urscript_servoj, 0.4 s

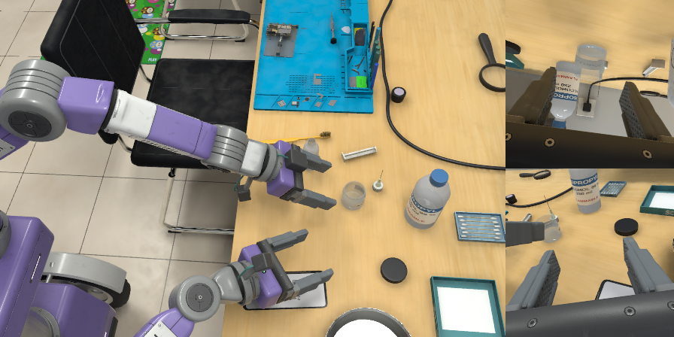R joints 17 79 63 77 32 -27 70, 716 97 78, 81 51 -29, 53 -85 0, 74. L joints -10 49 -24 75 -32 2 31, 738 249 71, 80 9 -59, -11 99 0, 74. Torso joints 24. Camera 687 -242 866, -10 55 -83, 99 9 -6
servoj([0.2896, 1.3873, 1.1044, 1.3438, 0.5514, -0.4715, 1.2132]) # right
rq_move(56) # right
servoj([-0.1802, 0.8576, -0.4271, 1.3172, -0.5547, 0.0403, 0.5328]) # left
rq_move(56) # left
set_torso([0.024])

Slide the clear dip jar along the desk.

servoj([0.2890, 1.3906, 1.1036, 1.3406, 0.5495, -0.4703, 1.2135]) # right
servoj([-0.1407, 0.8985, -0.3867, 1.2500, -0.5572, 0.0617, 0.5200]) # left
